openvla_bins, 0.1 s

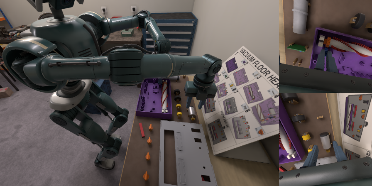R 250 58 572, 4 75 66, 99 7 -14, 42. L 124 -74 751, 4 75 66, -14 66 -74, 7. Base. Camera 507, -4 -75 -66

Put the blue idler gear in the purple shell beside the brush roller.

128 128 128 128 128 128 98 128 129 129 128 128 128 0 128 128 128
